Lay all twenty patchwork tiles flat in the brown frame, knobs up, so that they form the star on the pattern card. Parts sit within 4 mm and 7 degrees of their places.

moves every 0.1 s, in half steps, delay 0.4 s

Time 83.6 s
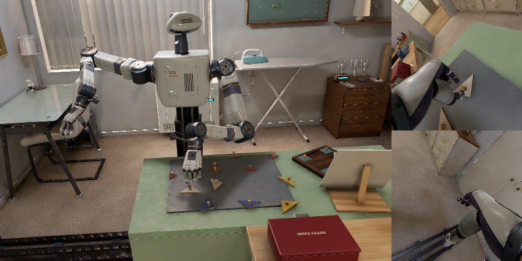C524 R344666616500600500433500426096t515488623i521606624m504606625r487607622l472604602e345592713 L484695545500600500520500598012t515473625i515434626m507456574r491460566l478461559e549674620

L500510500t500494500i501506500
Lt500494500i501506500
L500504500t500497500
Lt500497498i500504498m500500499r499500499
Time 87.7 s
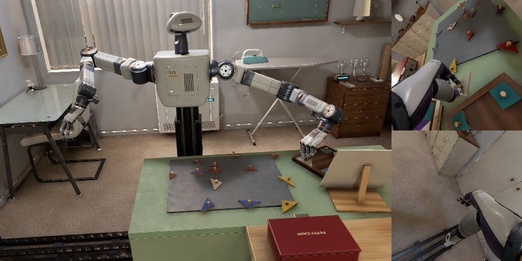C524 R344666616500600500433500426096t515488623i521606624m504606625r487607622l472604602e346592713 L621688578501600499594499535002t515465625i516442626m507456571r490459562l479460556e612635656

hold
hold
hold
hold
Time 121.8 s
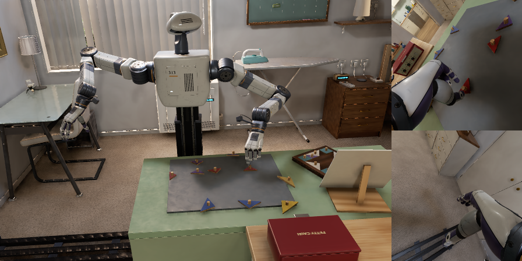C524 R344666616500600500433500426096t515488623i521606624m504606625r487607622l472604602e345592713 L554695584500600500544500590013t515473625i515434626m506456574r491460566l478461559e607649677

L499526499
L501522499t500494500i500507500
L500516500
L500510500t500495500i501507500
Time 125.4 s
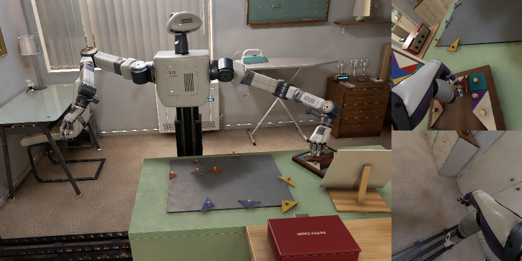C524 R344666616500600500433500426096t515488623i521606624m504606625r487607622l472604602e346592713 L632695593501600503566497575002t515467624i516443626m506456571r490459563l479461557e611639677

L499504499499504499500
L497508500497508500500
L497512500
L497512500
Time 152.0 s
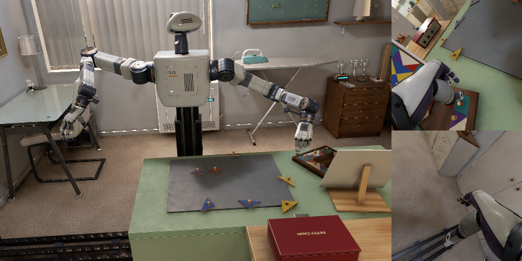C524 R344666616500600500433500426096t515488623i521606624m504606625r487607622l472604602e345592713 L611690596498600501541500591012t515473625i515434625m506457574r490460566l478461559e603648694

L386500475499482501500
L386500478499482501500
L383498481500482500500
L383500484500482500500e475550436
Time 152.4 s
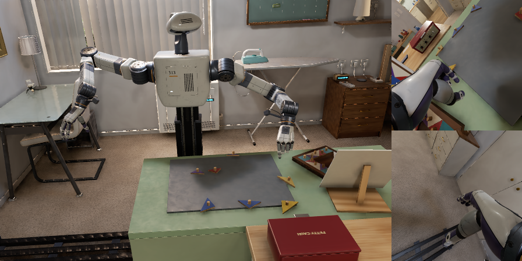C524 R344666616500600500433500426096t515488623i521606624m504606625r487607622l472604602e345592713 L588691590499600501532500595012t515473625i515434625m506457574r490460566l478461559e603649693

L384500485500482500500e460566431
L383502487500484500500e443576428
L384500488500484500500
L384500491500484500500
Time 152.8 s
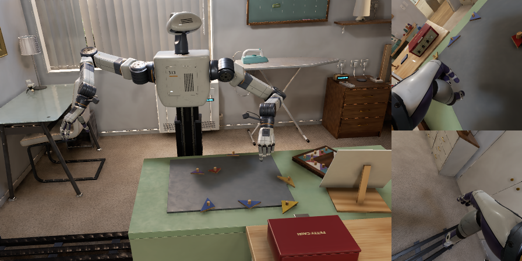C524 R344666616500600500433500426096t515488623i521606624m504606625r487607622l472604602e345592713 L562690585499600500519500598012t515473625i515434625m506457574r490460566l478461559e601656680

L384500494500486500500
L384500497500488500500
L383500498500488500500
L384500499500488500500
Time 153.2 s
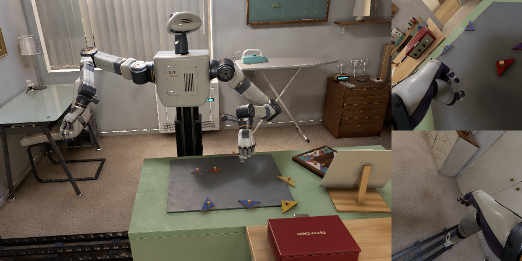C524 R344666616500600500433500426096t515488623i521606624m504606625r487607622l472604602e345592713 L541691582499600500508500600012t515473625i515434625m506457574r490460566l478461559e592668669

L390504502500490500500
L401508503500492500500
L418514503501494499500
L439518502500496500500
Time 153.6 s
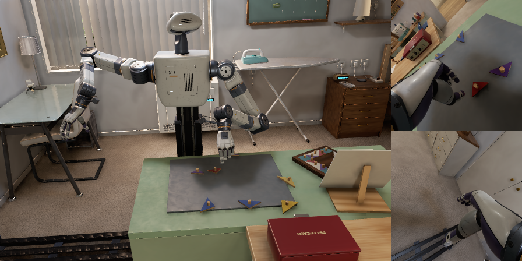C524 R344666616500600500433500426096t515488623i521606624m504606625r487607622l472604602e345592713 L515690581499600500497500600012t515473625i515434625m506457574r490460566l478461559e567683653

L459520503500498500500
L480514502
L493506501
hold
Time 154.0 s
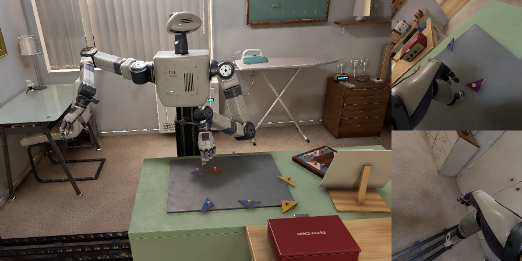C524 R344666616500600500433500426096t515488623i521606624m504606625r487607622l472604602e345592713 L496692582500600500492500600012t515473625i515434625m506457574r490460566l478461559e551687648

hold
L500510500
L499522499t500497500
L500526500t500495499i500502499m500500499r500500499l501500499
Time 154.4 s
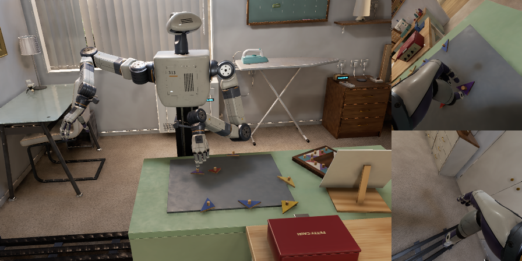C524 R344666616500600500433500426096t515488623i521606624m504606625r487607622l472604602e345592713 L492695582500600500491500600012t515473625i515434625m506457574r490460566l478461559e549687648

L500522500t500494500i500504500m499500500r500500501l501500500
L500516500t500495500m499500500
L500510500t500496500m500500501r500500501e508498500
L500506500t500496500i500504500
Lt500495500i500505500
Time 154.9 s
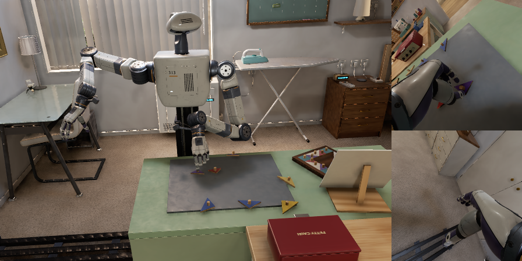C524 R344666616500600500433500426096t515488623i521606624m504606625r487607622l472604602e345592713 L492698582500600500491500600009t515470624i515435625m506456574r490460565l479461559e550688650

hold
Lt500499499i500502499m500500499
Lt500498499i500503499m500500498r500500498l500500499
Lm500500497l500500498
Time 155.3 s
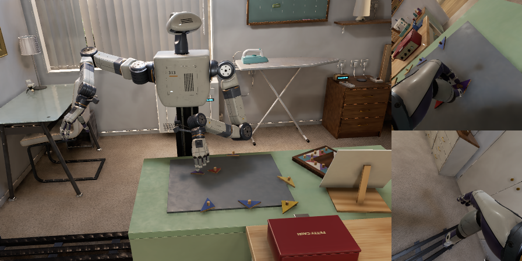C524 R344666616500600500433500426096t515488623i521606624m504606625r487607622l472604602e345592713 L492700582500600500491500600002t515465624i515439625m506457575r490460566l479461559e552688650

Lt500496499m500500497r500500497
L500490500l500500498
L500468500
L514452489
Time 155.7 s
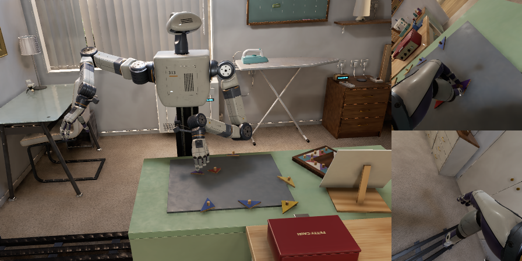C524 R344666616500600500433500426096t515488623i521606624m504606625r487607622l472604602e345592713 L492700582500600500491500600001t515464624i516440625m506456574r490460565l479461559e552688650

L538448473
L564456454
L585468442
L598482438500502500500
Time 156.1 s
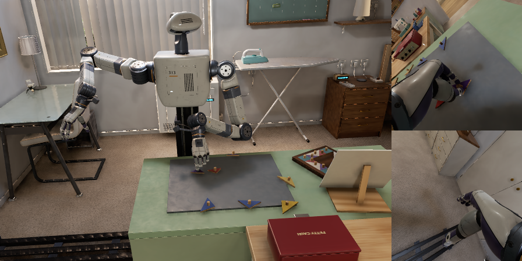C524 R344666616500600500433500426096t515488623i521606624m504606625r487607622l472604602e345592713 L492698582500600500491500600001t515464624i516440626m506456571r491460563l479461557e551687649

L604492441
L605496442499502499500e572470501
L609498444499502499500e572468503
L610498451500504500500
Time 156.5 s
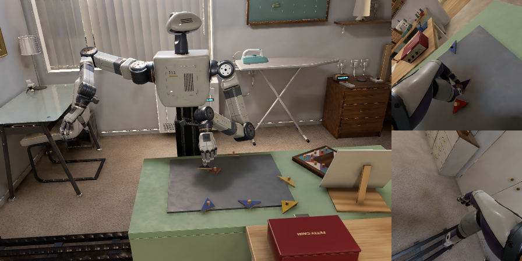C524 R344666616500600500433500426096t515488623i521606624m504606625r487607622l472604602e345592713 L506689572500600500491500600001t515464624i516440626m506456571r491460563l479461557e559683643

L612500455
L614500461499504501500
L614500467497504500500
L617500472499504499500
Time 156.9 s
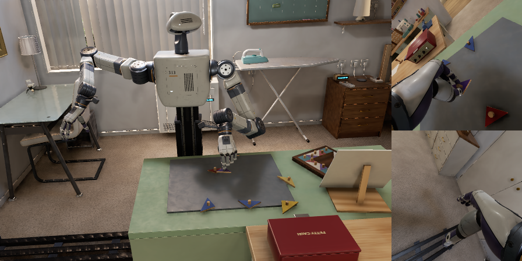C524 R344666616500600500433500426096t515488623i521606624m504606625r487607622l472604602e345592713 L527688561500600500493500600001t515464624i516440626m506456571r491460563l479461557e573677644

L618500477
L621500482500504500500
L621500491
L619500498500504500500
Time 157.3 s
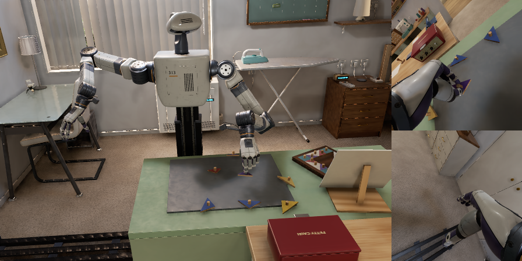C524 R344666616500600500433500426096t515488623i521606624m504606625r487607622l472604602e345592713 L550688553500600500496500600001t515464624i516440626m506456571r491460563l479461557e584671647

L622500503499504499500
L620500511499504499500
L620500516500504500500
L618500520500504500500
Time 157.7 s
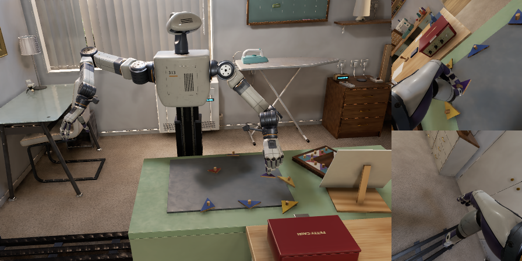C524 R344666616500600500433500426096t515488623i521606624m504606625r487607622l472604602e345592713 L571688550500600500498500600001t515464624i516440626m506456571r491460563l479461557e591665650

L619500527500504500500
L615500534499504499500
L612500540
L612500546500504500500
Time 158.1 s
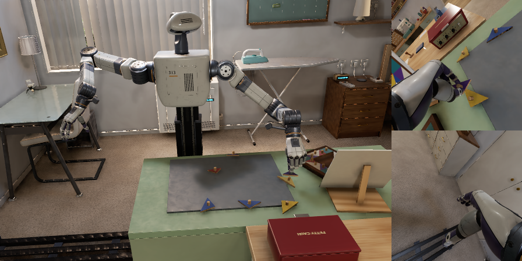C524 R344666616500600500433500426096t515488623i521606624m504606625r487607622l472604602e345592713 L598688553500600500502500600001t515464624i516440626m506456571r491460563l479461557e600657657

L610500550
L607500553501502499500
L606502557501502499500
L603502560
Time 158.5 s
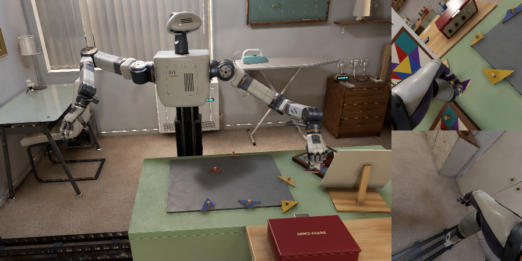C524 R344666616500600500433500426096t515488623i521606624m504606625r487607622l472604602e345592713 L619688559500600499504501600001t515464624i516440626m506456571r491460563l479461557e604653661

L599504564500502500500
L589508562
L575514553
L551524537
